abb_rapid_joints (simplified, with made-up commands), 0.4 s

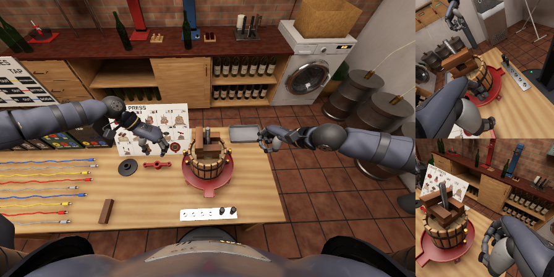R joints 77 75 -103 125 56 -30 57, 437 -198 323, -10 38 -92, 97 26 0, 0, tips 18 39 106, 20 51 107, 6 44 68, -10 41 61, -21 40 55. L joints 80 55 -104 95 118 -57 -58, 441 213 276, -23 7 -97, -3 100 8, 42, tips 15 -18 124, 24 -75 125, 6 -76 126, -10 -40 66, -22 -39 59. Torso joints 870. Base. Head 0 55. Camera 122 0 831, 57 0 -82, 0 -100 0
T_ROB_R: MoveAbsJ [76.8,74.6,-103.1,125.0,56.4,-29.6,57.0], v10, fine, tool0;
T_ROB_R: g_MoveTo 0.0;
T_ROB_R: Set_thumb [17.6,39.4,105.6];
T_ROB_R: Set_index [19.6,51.1,107.4];
T_ROB_R: Set_middle [6.2,43.7,68.3];
T_ROB_R: Set_ring [-9.7,41.4,61.0];
T_ROB_R: Set_little [-21.3,40.4,55.2];
T_ROB_L: MoveAbsJ [79.6,54.9,-104.1,95.2,118.5,-57.4,-58.1], v10, fine, tool0;
T_ROB_L: g_MoveTo 42.2;
T_ROB_L: Set_thumb [14.5,-18.2,124.3];
T_ROB_L: Set_index [23.6,-75.2,125.4];
T_ROB_L: Set_middle [6.1,-75.6,125.6];
T_ROB_L: Set_ring [-9.9,-39.9,66.4];
T_ROB_L: Set_little [-21.8,-39.5,59.4];
Set_torso [870.4];
Set_base [0.0,0.0,0.0];
Set_head [0.0,55.0];

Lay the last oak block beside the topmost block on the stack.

T_ROB_R: MoveAbsJ [76.7,74.6,-103.1,125.0,56.2,-29.7,57.2], v10, fine, tool0;
T_ROB_R: g_MoveTo 0.4;
T_ROB_R: Set_thumb [17.5,40.6,105.1];
T_ROB_R: Set_index [19.5,49.4,106.7];
T_ROB_R: Set_middle [6.2,43.8,68.3];
T_ROB_R: Set_ring [-9.8,41.6,61.4];
T_ROB_R: Set_little [-21.0,40.4,55.3];
T_ROB_L: MoveAbsJ [72.5,62.9,-106.0,93.1,119.7,-55.5,-72.0], v300, fine, tool0;
T_ROB_L: Set_thumb [14.6,-17.9,124.3];
T_ROB_L: Set_index [23.6,-75.3,125.4];
T_ROB_L: Set_middle [6.1,-75.6,125.5];
T_ROB_L: Set_ring [-9.9,-39.8,66.3];
T_ROB_L: Set_little [-21.6,-39.5,59.5];
